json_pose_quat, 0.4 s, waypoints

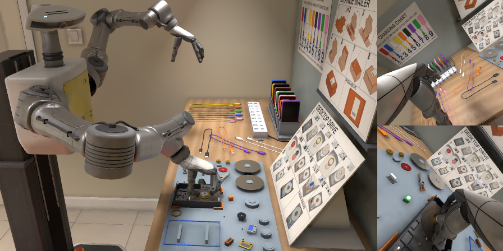R 557 -171 25, 8 -16 -98, 99 15 5, 17, tips 16 27 122, 18 74 124, 7 46 78, -11 43 69. L 452 418 335, 0 0 -100, -100 0 0, 104, tips 9 10 133, 25 -112 135, 6 -113 135, -11 -113 131. Base. Camera 605 -1133 662, -9 92 -38, 100 9 -2
{"right": {"position": [0.557, -0.171, 0.025], "rotation": [0.080, 0.652, 0.754, -0.034], "gripper": 0.017, "thumb": [0.016, 0.027, 0.122], "index": [0.018, 0.074, 0.124], "middle": [0.007, 0.046, 0.078], "ring": [-0.011, 0.043, 0.069]}, "left": {"position": [0.452, 0.418, 0.335], "rotation": [0.001, -0.707, 0.707, -0.002], "gripper": 0.104, "thumb": [0.009, 0.010, 0.133], "index": [0.025, -0.112, 0.135], "middle": [0.006, -0.113, 0.135], "ring": [-0.011, -0.113, 0.131]}, "base": [0.000, 0.000, 0.000]}

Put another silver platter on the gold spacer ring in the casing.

{"right": {"position": [0.596, -0.158, 0.065], "rotation": [0.050, 0.704, 0.708, -0.039], "index": [0.018, 0.073, 0.124], "middle": [0.007, 0.047, 0.079], "ring": [-0.011, 0.043, 0.070]}, "left": {"rotation": [0.000, -0.707, 0.707, -0.001]}}
